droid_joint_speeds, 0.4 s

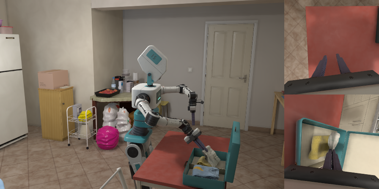R joints 75 63 -98 115 27 -58 -9, 561 -302 110, 70 -7 -71, 71 -7 70, 3. L joints 89 38 -89 110 85 -89 74, 442 139 171, 8 0 -100, 5 -100 0, 40. Torso joints 387. Base. Camera 553 -2091 895, -25 95 -21, 97 26 0

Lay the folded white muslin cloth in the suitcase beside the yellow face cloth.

[0.04, -0.02, -0.11, -0.01, 0.18, -0.01, -0.05, 0.96, 0.00, 0.00, 0.00, 0.00, -0.01, 0.00, 0.00, 0.69, 0.003, 0.000, 0.000, 0.000]
